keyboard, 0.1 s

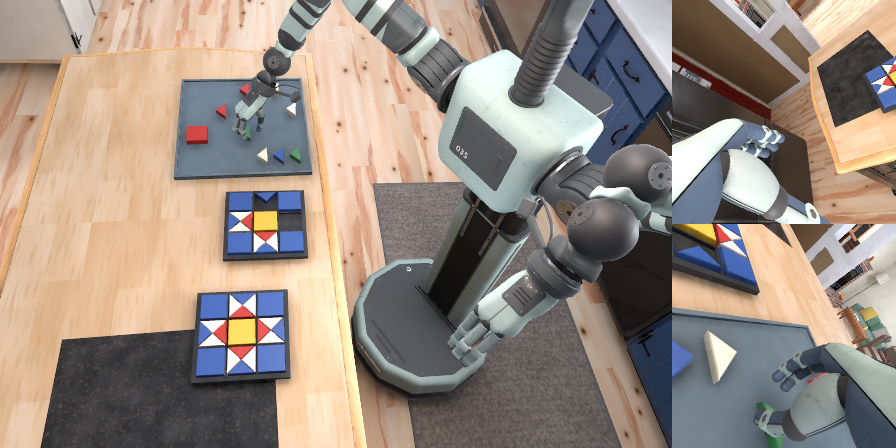R -151 969 953, 0 100 -2, -77 -1 -63, 31, tips 13 18 105, 20 61 105, 5 61 105, -8 34 55. L 245 606 257, 0 100 0, 82 0 57, 81, tips 13 10 103, 18 -89 104, 3 -89 105, -11 -90 102. Base. Camera 1021, 7 82 56, 100 -8 0

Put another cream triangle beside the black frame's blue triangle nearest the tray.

R> a6 w24 e7
